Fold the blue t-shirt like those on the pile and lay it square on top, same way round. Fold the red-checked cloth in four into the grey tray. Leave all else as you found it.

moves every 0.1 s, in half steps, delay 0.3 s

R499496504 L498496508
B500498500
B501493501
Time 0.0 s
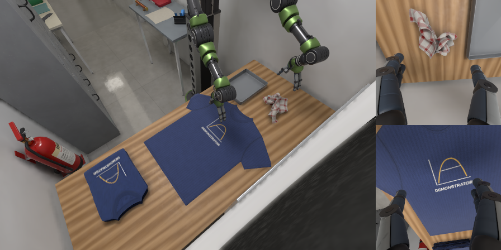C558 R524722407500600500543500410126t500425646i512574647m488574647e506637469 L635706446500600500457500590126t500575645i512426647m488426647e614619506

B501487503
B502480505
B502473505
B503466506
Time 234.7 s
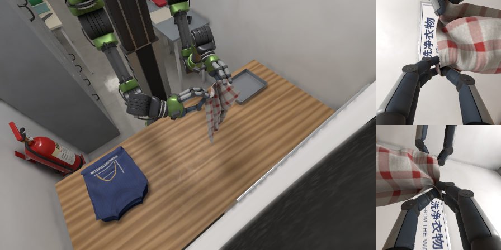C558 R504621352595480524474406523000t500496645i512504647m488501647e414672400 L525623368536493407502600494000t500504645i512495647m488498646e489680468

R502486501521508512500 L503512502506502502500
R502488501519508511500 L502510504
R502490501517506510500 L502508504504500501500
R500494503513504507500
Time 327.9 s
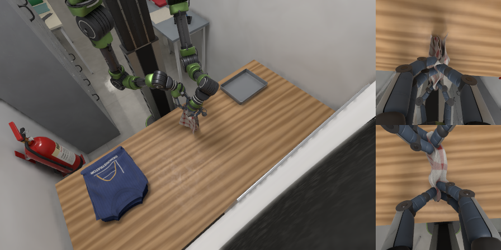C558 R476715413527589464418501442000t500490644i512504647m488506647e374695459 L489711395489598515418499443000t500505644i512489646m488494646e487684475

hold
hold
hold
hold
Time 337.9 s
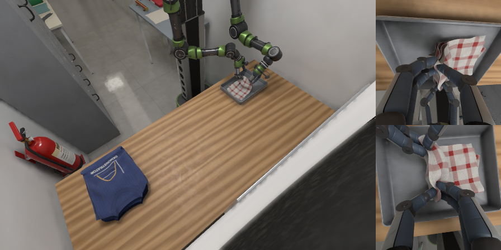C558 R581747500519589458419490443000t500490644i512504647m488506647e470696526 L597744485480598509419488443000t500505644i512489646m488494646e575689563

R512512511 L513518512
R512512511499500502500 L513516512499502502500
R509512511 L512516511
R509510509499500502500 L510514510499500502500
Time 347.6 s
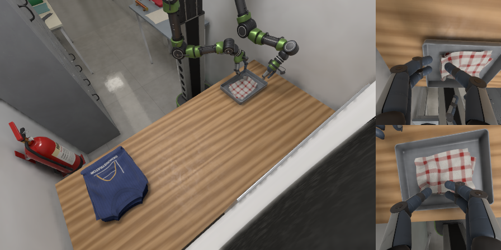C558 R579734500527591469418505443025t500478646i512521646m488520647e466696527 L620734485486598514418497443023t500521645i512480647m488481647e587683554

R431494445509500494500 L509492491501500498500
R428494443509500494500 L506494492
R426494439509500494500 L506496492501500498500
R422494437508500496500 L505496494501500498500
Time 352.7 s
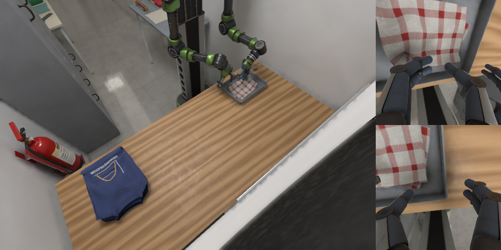C558 R549747486502599488419494442100t500441645i512558646m488558647e462695530 L579744496473594480424466445023t500521645i512480647m488481647e559696588

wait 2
R499506502 L499506502
R499516502 L497516500
R499526502 L497524500
R499532502 L497530500
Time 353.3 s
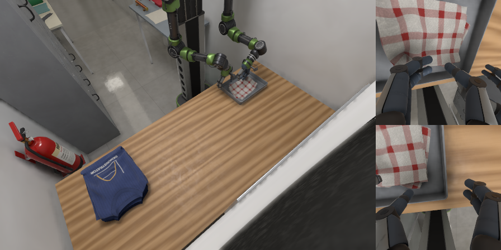C558 R549747486502599488419494442100t500441645i512558646m488558647e462695530 L579744496473594480424466445023t500521645i512480647m488481647e559696588

R497536500 L499532502
R497536500 L499534502499500502500
R497532500 L499532502
R499528502 L499526502
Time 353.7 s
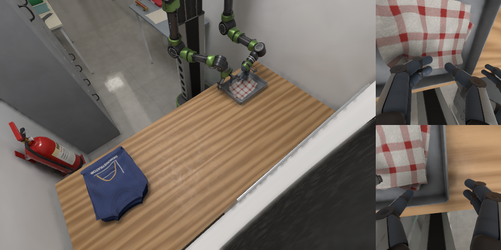C558 R549751486502599488419494442100t500441645i512558646m488558647e462695530 L579748495473594480424466445023t500521645i512480647m488481647e559696588

R499518502 L500518500
L500508500
hold
hold
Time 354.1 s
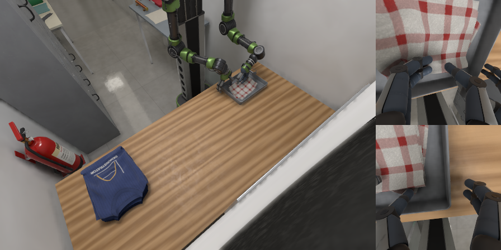C558 R549756486502599488419494442100t500441645i512558646m488558647e462695530 L579753496472594480424465445023t500521645i512480647m488481647e559696587

hold
R499500502
R499502502
R499504502
R499504502
R499504502
R499504502
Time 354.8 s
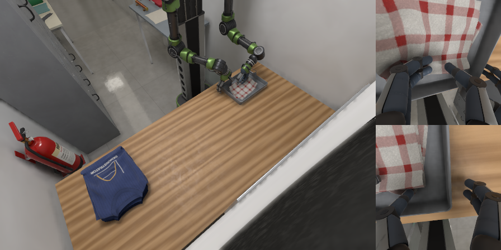C558 R549757486502599488419494442100t500441645i512558646m488558647e462695530 L579754495472594480424466445023t500521645i512480647m488481647e560696587

R499504502
hold
R497504500
hold
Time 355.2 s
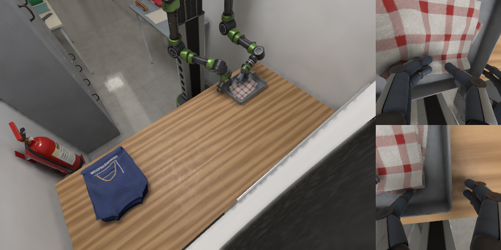C558 R549758486502599488419495442100t500441645i512558646m488558647e462695530 L579754495472594480424466445023t500521645i512480647m488481647e560696587

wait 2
R499504502t500500501
hold
L499500502
Rt500501500
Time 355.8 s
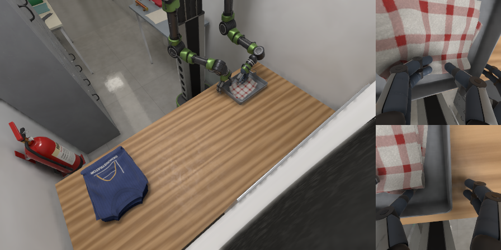C558 R549758486503599489419495441100t500441646i512558646m488558647e462695530 L579754495472594480424466445023t500521645i512480647m488481647e560696587

R499504502500500503500
hold
hold
R497504500499500502500
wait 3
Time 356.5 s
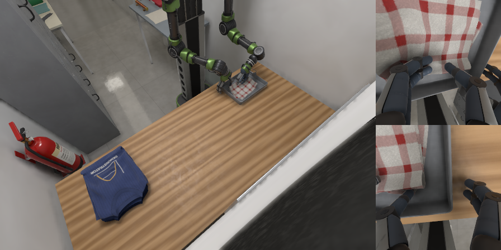C558 R549758486503599489419496441100t500441645i512558646m488558647e462695530 L579754495472594480424466445023t500521645i512480647m488481647e560696587

hold
L500500503
L503500507500502500500
L504500508500504500500
L506500509500506500500
L506500509498506499500
L505500511500506500500
L505498511500506500500
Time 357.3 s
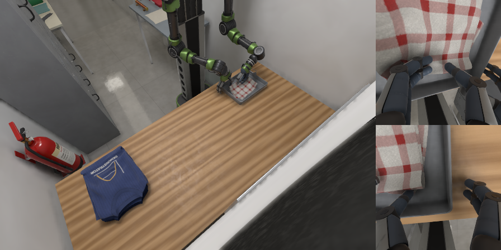C558 R549758486503599489419496441100t500441645i512558646m488558647e462695530 L579754496472594480424466446023t500521645i512480647m488481647e560696587

L506498512500506500500
L506500512500506500500
L506500512500506500500
L505500511500506500500
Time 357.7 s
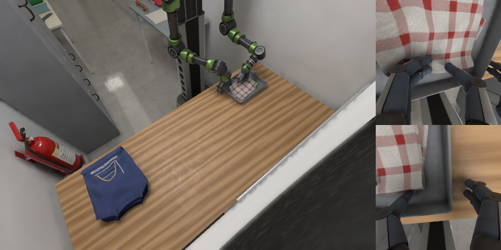C558 R549758486503599489419496441100t500441645i512558646m488558647e462695530 L580755498471594481422465448023t500521645i512480647m488481647e560696587

Rt500500501 L505500511500506500500
L506500509500506500500
Rt500501501 L506500509500506500500
L504498508500506500500
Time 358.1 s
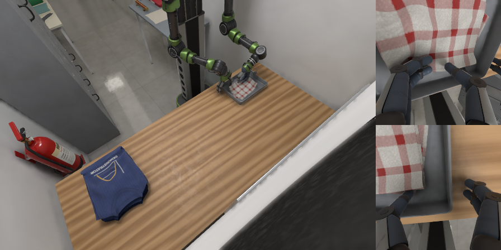C558 R549758486503599489419496441100t500441645i512558646m488558647e462695530 L581755499470594482420465451023t500521645i512480647m488481647e560696586

L503500507
hold
hold
Rt500501500
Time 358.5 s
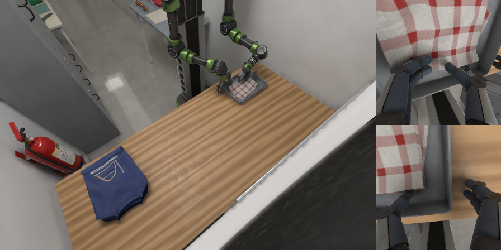C558 R549758486503599489419496441100t500441646i512558646m488558647e462695530 L582755501470594483418465454023t500521645i512480647m488481647e561695586

L499498502
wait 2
Rt500501500 L499500502
L499502502
L499504502
L499504502
hold
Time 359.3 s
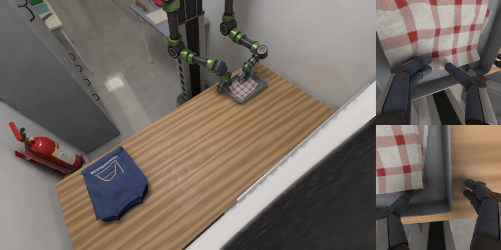C558 R549758486503599489419496441100t500441646i512558646m488558647e462695530 L582755501470594483418465454023t500521645i512480647m488481647e561695586

hold
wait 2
L500500500
hold
L500502500
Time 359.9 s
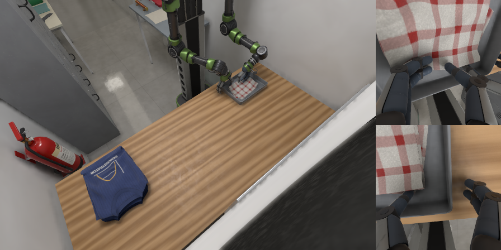C558 R549758486503599489419496441100t500441645i512558646m488558647e462695530 L582755501470594483418465454023t500521645i512480647m488481647e561695586

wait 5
L500500503
L501500506500502500500
L503502507500504500500
L504502508
L505500506500504500500
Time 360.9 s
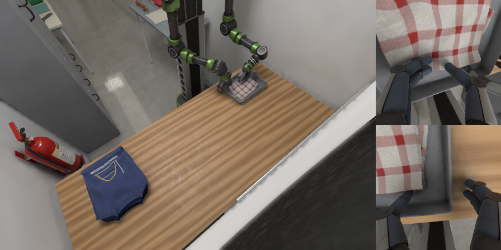C558 R549758486503599489419496441100t500441645i512558646m488558647e462695530 L582756501470594483418465454023t500521645i512480647m488481647e561695586

L507500507500504500500
L506500509500504500500
L506500509501504498500
L506500509501504498500
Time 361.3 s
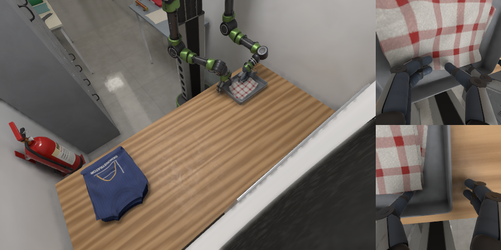C558 R549758486503599489419496441100t500441645i512558646m488558647e462695530 L583756502469594484417465456023t500521645i512480647m488481647e561695585

L506500509500506500500
L506502509
L504502508500506500500
L505502506
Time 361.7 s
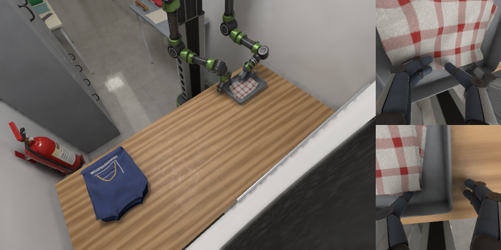C558 R549758486503599489419496441100t500441645i512558646m488558647e462695530 L584756504469594485416466458023t500521645i512480647m488481647e562695585

L505500506m500499500
L505500506500502500500
L504500505500502500500
hold
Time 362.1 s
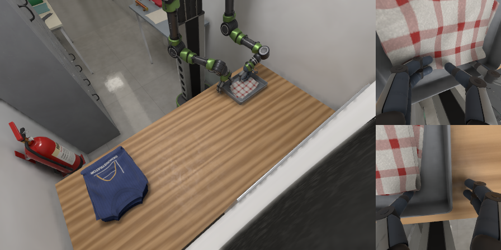C558 R549758486503599489419496441100t500441645i512558646m488558647e462695530 L585757505469594486415465461023t500521645i512481646m488481647e563695584

Lm500498500
hold
hold
R498496503 L499492502i500498501
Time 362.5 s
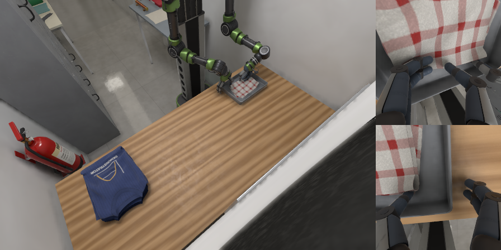C558 R549758486503599489419496441100t500441645i512558646m488558647e462695530 L586757505468594486414465461022t500521645i512481646m488481646e563695584

R496486505 L499486502
R496478505 L499478502
R496472505 L499474502
R498470503 L499472502i500500499m500501500
R496472502t500499500 L497474500
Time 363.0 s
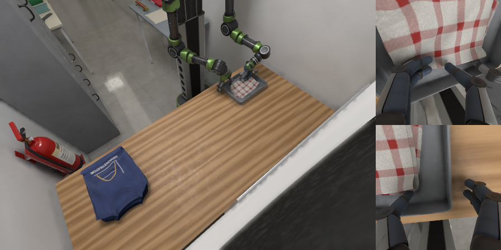C558 R549757486502599489419495441100t500441646i512558646m488558647e462696530 L586755505469594486414466461024t500521645i512480647m488480646e563695584

R497476500 L496476499498498499500i500501500
R500482497 L495478496498496499500
R503486490 L490480490498494499500
R504488481 L483480486498494499500
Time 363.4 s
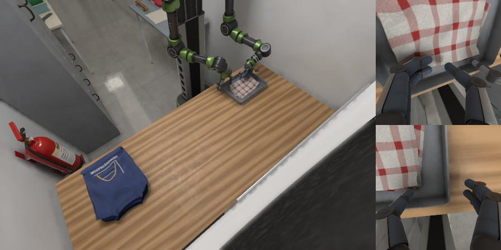C558 R549753487502599489419495441100t500441646i512558646m488558647e461695530 L586751505469594486414466461023t500521645i512480646m488481646e562695585

R507490470499500502500 L478482479497492498500
R508490464 L474484474497492498500
R510492458 L471486469497492498500
R511492454 L469488468498492499500
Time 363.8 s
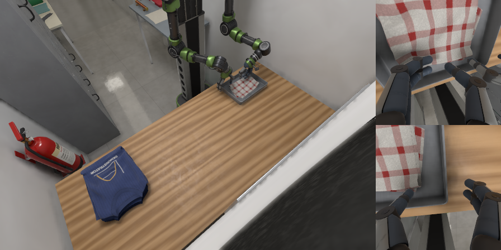C558 R549750484502599489419495441100t500441646i512558646m488558647e462696530 L584748504470594484415466459023t500521645i512481647m488481646e561695586

R511496454 L469490468497492500500
R511496454 L469494471497492500500
R510498458 L470496473497492500500
R511498461 L470500476500492500500
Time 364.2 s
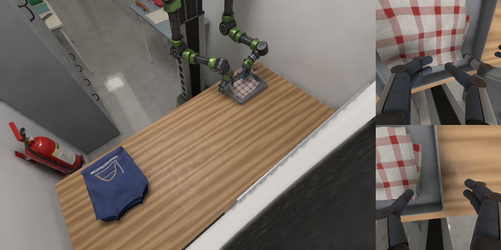C558 R551749477501599488419494441100t500441646i512558646m488558647e467696527 L580746498472594482417467456023t500521645i512481647m488481646e560696587

R510502465 L472502477502492501500
R510504465 L474504479502494501500
R509506467 L475504477502494501500
R511506468 L476506478502494501500
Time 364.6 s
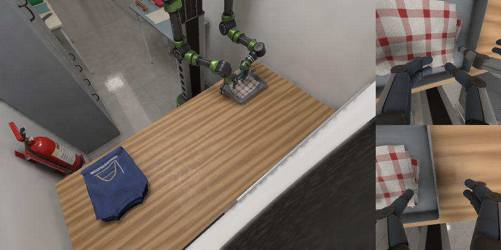C558 R553749470501599488419494441100t500441646i512558646m488558647e472696523 L575746494473594480419466452023t500521645i512481647m488481646e560696587

R508510471 L477508481502494501500
R509510474 L477510481500494500500
R508510476 L477510484500494500500
R506510477 L479510485
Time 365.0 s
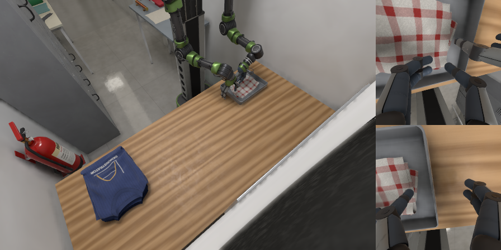C558 R555750465501599488419494441100t500441646i512558646m488558647e475695519 L571747490473594480421466449023t500521645i512481647m488481646e560696586

R507510480 L482510487500496503500
R506510482 L485508489
L490506493
L494502498500498500500
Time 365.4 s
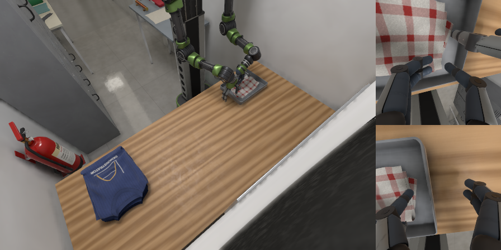C558 R556752461501599488419494441100t500441646i512558646m488558647e478695516 L568748487473594480423466446023t500521645i512481647m488481646e560696586

hold
hold
hold
hold
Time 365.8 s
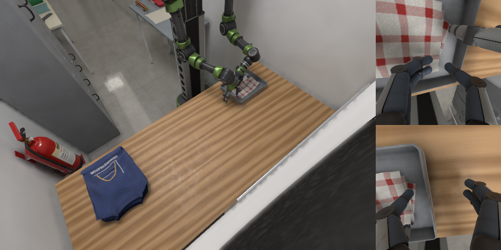C558 R557753459501599488419494441100t500441646i512558646m488558647e480694515 L567750486472594480424466445023t500521645i512481647m488481646e560695585

R500506500 L499506502
R500512500 L499514502
R500516500 L498522499
R500520500 L498526499
R500520500 L498526499
